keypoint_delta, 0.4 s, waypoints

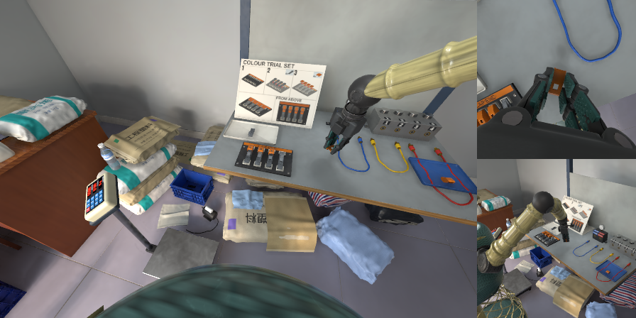R 366 444 524, 4 99 15, 51 11 -85, 21. Head 13 45. Camera 546, 0 70 71, 100 0 0

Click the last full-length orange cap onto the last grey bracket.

R392499532494507455487499504
